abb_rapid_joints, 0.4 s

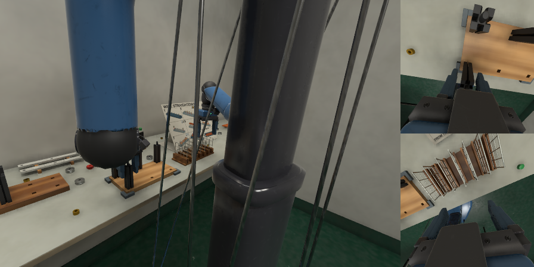R joints 10 -3 112 0 -109 -10, 406 -271 164, 0 0 -100, 0 -100 0, 94. L joints -17 -15 109 0 -94 32, 330 139 86, 1 0 -100, 26 -97 0, 45. Torso joints 820. Base. Camera -306 280 439, 77 -56 -30, -57 -82 7
T_ROB_R: MoveAbsJ [9.7,-3.0,111.8,0.0,-108.8,-9.7], vmax, fine, tool0;
T_ROB_R: g_MoveTo 94.0;
T_ROB_L: MoveAbsJ [-17.4,-15.3,109.3,-0.2,-93.5,32.3], vmax, fine, tool0;
T_ROB_L: g_MoveTo 44.5;
Set_torso [819.9];
Set_base [0.0,0.0,0.0];

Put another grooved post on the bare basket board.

T_ROB_R: MoveAbsJ [9.6,-3.0,111.8,0.0,-108.8,-9.6], vmax, fine, tool0;
T_ROB_L: MoveAbsJ [-11.8,-13.8,120.0,-0.2,-105.9,26.7], vmax, fine, tool0;
Set_base [0.0,-0.2,0.0];
